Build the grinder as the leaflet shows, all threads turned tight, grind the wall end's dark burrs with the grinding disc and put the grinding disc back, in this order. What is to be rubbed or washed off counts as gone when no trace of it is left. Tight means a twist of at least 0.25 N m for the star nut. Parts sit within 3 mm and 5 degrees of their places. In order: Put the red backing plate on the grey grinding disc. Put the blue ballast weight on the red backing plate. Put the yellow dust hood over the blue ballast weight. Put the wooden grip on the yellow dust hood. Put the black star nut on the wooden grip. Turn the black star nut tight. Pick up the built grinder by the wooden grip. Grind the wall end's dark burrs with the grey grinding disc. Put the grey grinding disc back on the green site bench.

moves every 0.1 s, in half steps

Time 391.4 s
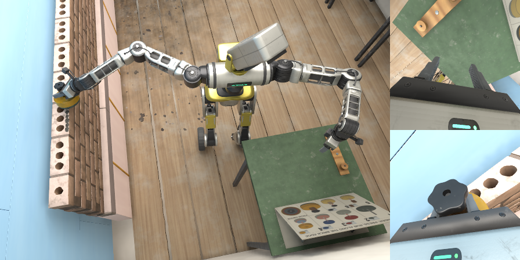C568 R311782418410543494510533594037e420757460 L649799354500600500438500422072e671759421

R434518490
R476516500
R524514511
R554516517
R563520517
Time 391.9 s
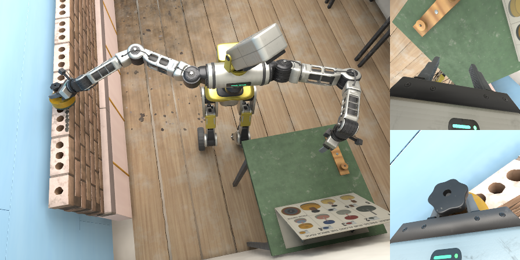C568 R310782417409540494508534594037e420757461 L649799354500600500438500422072e671759421

R516524507
R466516493
R462496477
R481480465
R473494462
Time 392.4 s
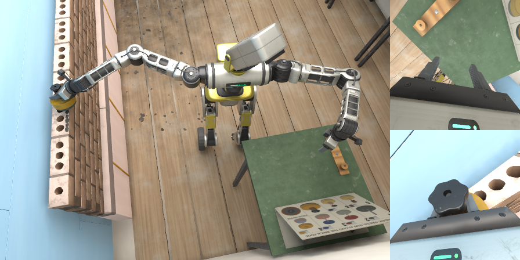C568 R308782414410544495511533594037e419756457 L648798354501600500438501422072e671759421

R468518468497498501500
R497524488498498499500
R537520505
R563518517
R563528515
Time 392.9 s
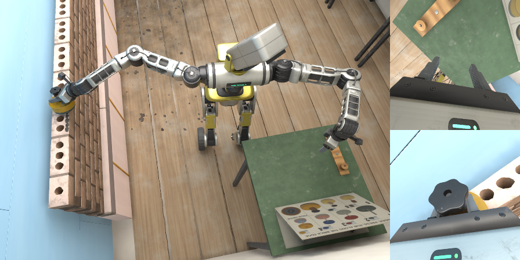C568 R311782411409541493508533594037e419756458 L649799354500600500438500422072e671759421

R515522506
R462518496
R434518490
R438516492
R476516500
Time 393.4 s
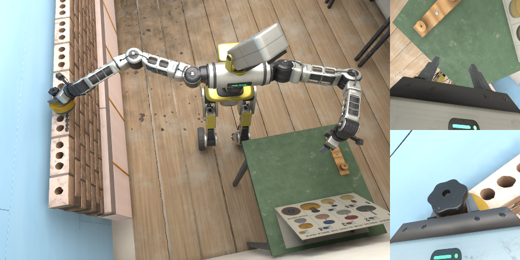C568 R306783410410544494510533594037e416757450 L649799354500600500438500422072e671759421

R530516511e513502545
R561516516e523496567
R563520515
R515520506
R464516497
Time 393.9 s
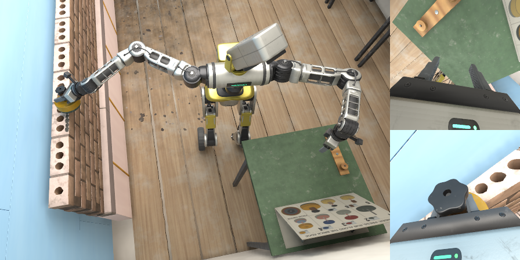C568 R315783412409542493509534594037e420756460 L649799354500600500438500422072e671759421

R434516490
R433516492
R476516500
R528516510
R558516517
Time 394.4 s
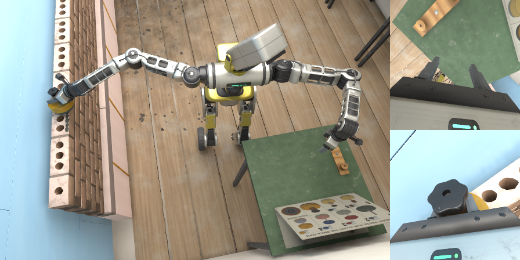C568 R308782410409541493508533594037e418757454 L649799354500600500438500422072e671759421

R563520517
R515520506
R468514494
R466494478
R479478464
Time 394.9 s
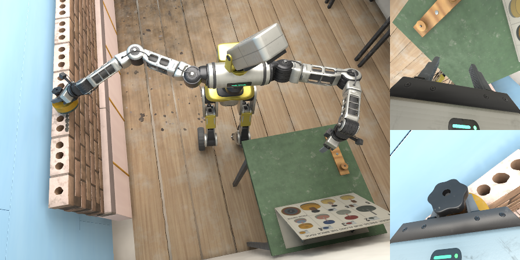C568 R312783411411545495511533594037e418756455 L649799354500600500438500422072e671759421

R473492462497498503500
R469516471497498501500
R499522488
R537518501496500500490
R562518508495500498490e521494566
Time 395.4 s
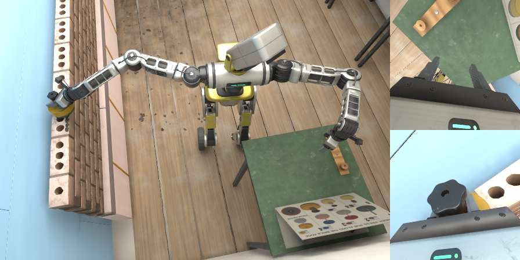C568 R307782405410542494508532594038e417756451 L649799354500600500438500422072e671759421

R566516505494500495490e519498556
R520516494e503504512
R470516484e484510462
R440516478
R440516478
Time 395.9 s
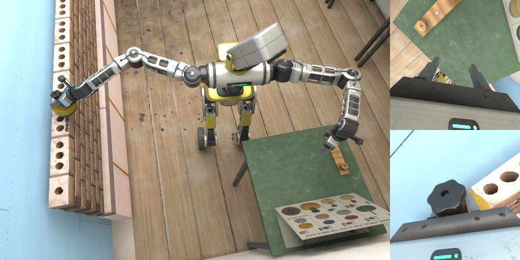C568 R309783406410543495510532594038e417757451 L649799354500600500438500422072e671759421

R489514486
R538512493
R566512499
R570514500
R521516492
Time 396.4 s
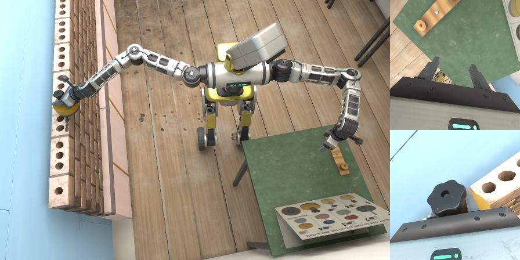C568 R315783407408540494507532594038e419755458 L649799354500600500438500422072e671759421

R470516484
R440516478
R438516477
R489514486
R540512494
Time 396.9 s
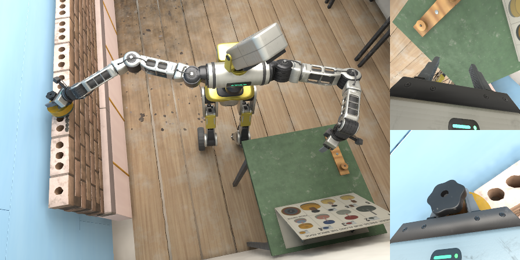C568 R306783406410542494509531595039e416757448 L649799354500600500438500422072e671759421

R569512502
R567514501
R521516492
R476512481
R471494463
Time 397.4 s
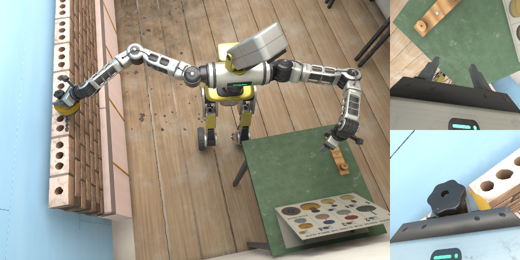C568 R313783407410543495510532594038e418755455 L649799354500600500438500422072e671759421

R488476453
R508474468494498499500
R509480489496500500490
R505488504498500499490
R504494502496500498490
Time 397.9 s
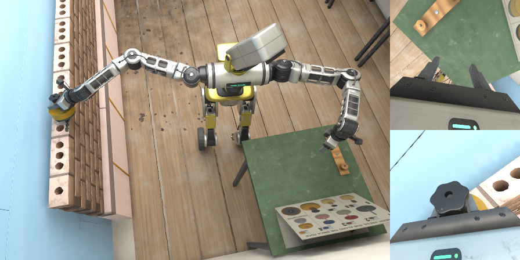C568 R311780400410543493508534594036e417755450 L648798354500600500438501422072e671759421

hold
R506492501
hold
R505492502499500497500
hold
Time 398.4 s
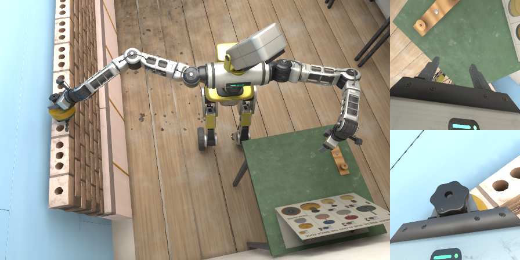C568 R311780400410543493509534594036e417755450 L648798354500600500438501422072e671759421

hold
hold
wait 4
R478514490
R460532482
R494530489
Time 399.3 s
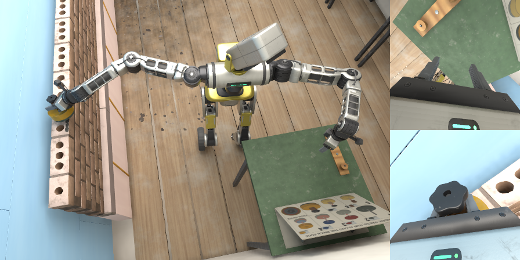C568 R308782399411544493509534594038e415757444 L649799354500600500438500422072e671759421

R534524502497498501490e511496544
R554520515497500503490e517490565
R559524515496500498490e518494558
R515524505496500494490e501500512
R461520494496502494490e486512463
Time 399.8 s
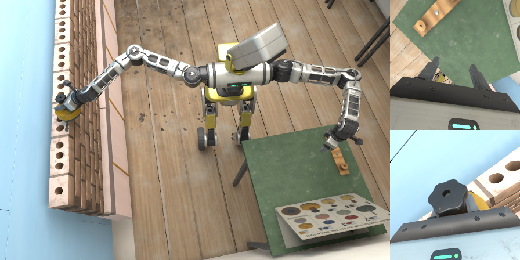C568 R317782400410542492507534594037e418755454 L649799354500600500438500422072e671759421

R433518488
R431518487
R477520497
R525520507
R553520513
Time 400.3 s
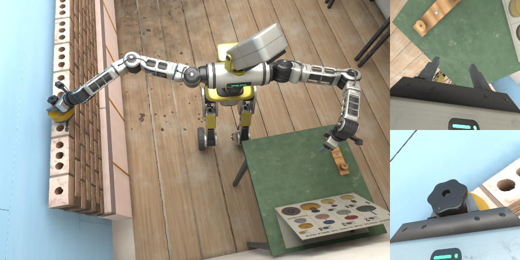C568 R310782398409541492507534594037e416757448 L649799354500600500438500422072e671759421

R562524514
R515522505
R460518496
R431518489
R430518491
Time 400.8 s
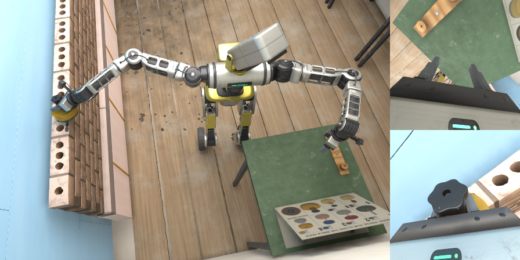C568 R312782399411544493509534594037e416756448 L650799354500600500438500422072e671759421

R477520498
R528520506
R560520513
R564524513
R515524505
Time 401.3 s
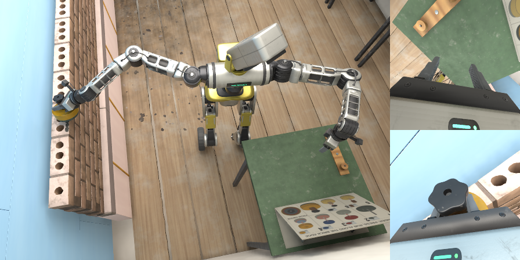C568 R315782400409540492507534594037e418754454 L649799354500600500438500422072e671759421

R468518492
R467498476
R481482465498500499500
R470496460
R466516474497498501500
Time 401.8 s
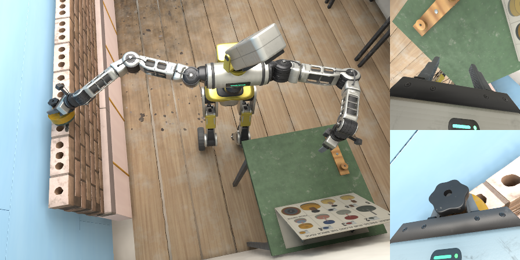C568 R311782394410543492508534594036e415757444 L648798354501600500438501422072e671759420

R499524488
R539520500496500498490e508492541
R562516508495500498490e514490563
R565516502493500497490e515490555
R522516490
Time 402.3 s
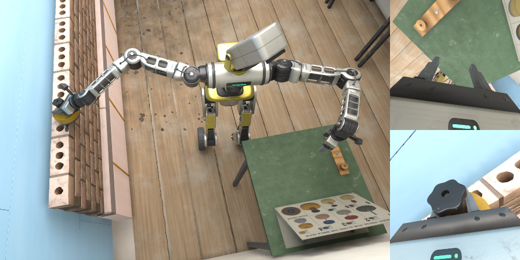C568 R317783396409540492507533594038e417755451 L648799354500600500438500422072e671759421

R473516482495500491500
R441516476
R440516478
R489514484
R537512497
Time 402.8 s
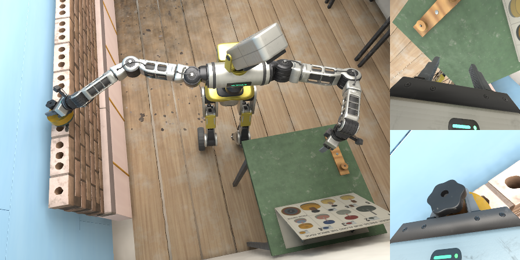C568 R308783393410543493508532594039e415758442 L649799354500600500438500422072e671759421

R565514502
R567514501
R522516490
R471516481
R442516474
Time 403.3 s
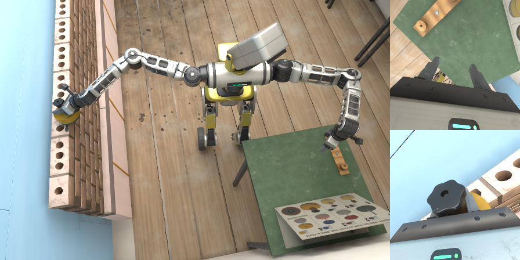C568 R317783395410542493508532594039e416755448 L649799354500600500438500422072e671759421

R440516478
R489512484
R537512497
R566512503
R569514502e512494551
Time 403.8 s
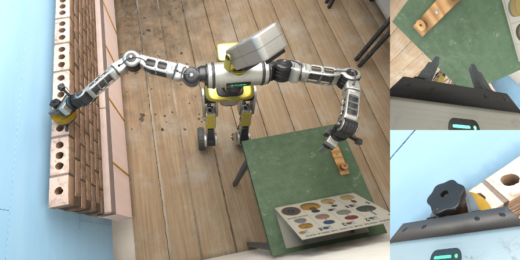C568 R314783395409541492507533594039e416755448 L648799354500600500438500422072e671759421

R522516490e500506509
R476512481
R471494463
R484478451
R481494454
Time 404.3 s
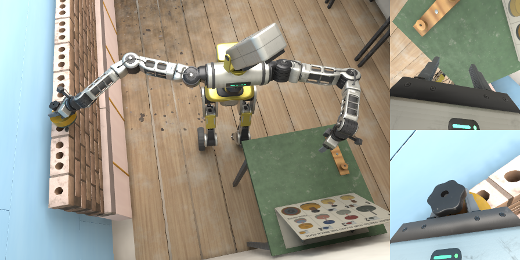C568 R313782391410543493508533594039e415757444 L648798354500600500438501422072e671759421

R468520468496498500490
R495528487496498498490
R536522503496500498490
R562516514496500498490
R564516509495500498490
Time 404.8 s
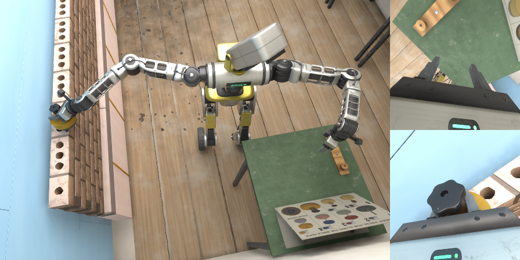C568 R315783388409541491506533594039e415756444 L648799354500600500438500422072e671759421

R519516496495500496490
R468516484
R438516477
R439514479
R483512490
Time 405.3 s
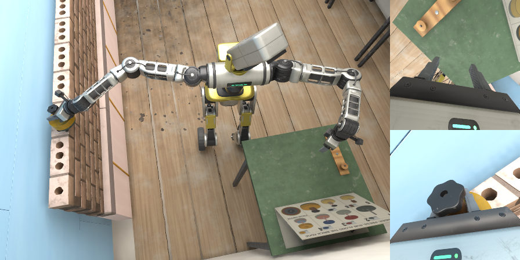C568 R312783387411544492508532594039e414758437 L649799354500600500438500422072e671759421

R532510501
R564512509e513482565
R567516508
R519516497
R470516484
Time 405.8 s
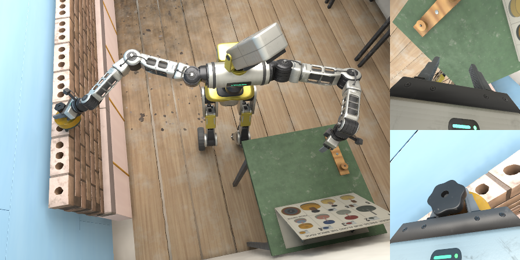C568 R319783389409541492506533594039e416755447 L649799354500600500438500422072e671759421

R438516477
R437514479
R483512490
R532510501
R564512509
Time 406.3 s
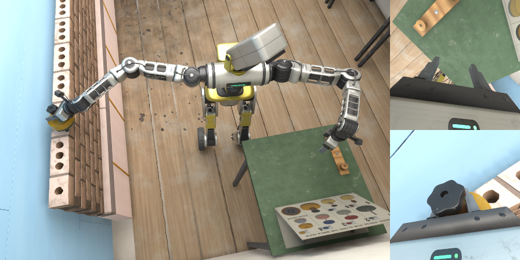C568 R310783386409542491506533594039e414757441 L648799354500600500438500422072e671759421

R567516508
R519516497
R475512482
R470494465
R487474455
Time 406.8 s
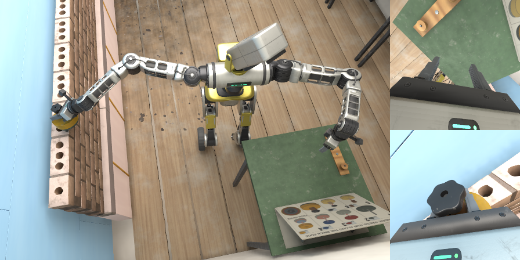C568 R316783388410543493508532594039e415756442 L649799354500600500438500422072e671759421

R504472467
R509480489496500500490
R505488504496500500490
R503492503496500498490
R504492502498500499490
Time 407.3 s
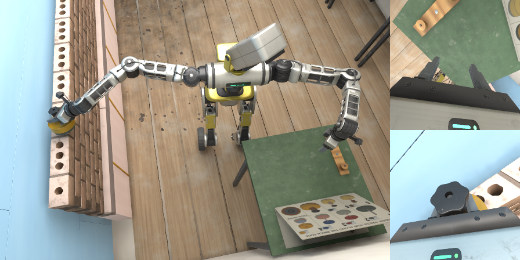C568 R315780382410543491507535594036e414757439 L648798354500600500438501422072e671759421

R507492499
hold
hold
hold
hold
R478514490
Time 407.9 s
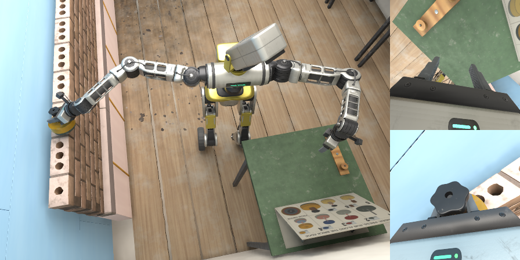C568 R315780382410542491507534594036e414757440 L648798354500600500438501422072e671759421

R460532482
R494530489
R535524500497498501500
R555520514497498501490
R559522511497500497490e511486555
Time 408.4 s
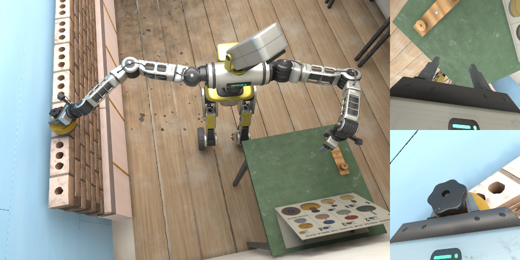C568 R317782382409541491506534594038e414756440 L649799354500600500438500422072e671759421

R517520497495500496490
R465518485
R435518480
R434518482
R483516488
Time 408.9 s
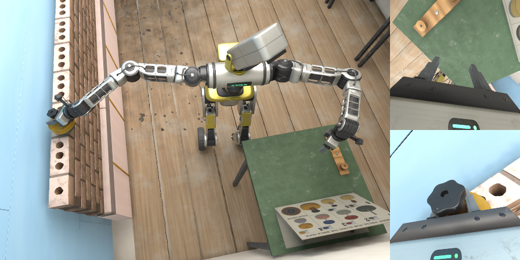C568 R311783381411544492508532594039e414760433 L649799354500600500438500422072e671759421

R531512499
R561514505
R567518506
R522518495495502491500
R467518485
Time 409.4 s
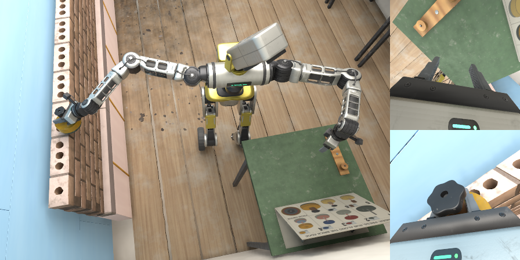C568 R320782383409541491506533594039e415756443 L649799354500600500438500422072e671759421

R435516478
R435516480
R485514489
R534510498
R564512504
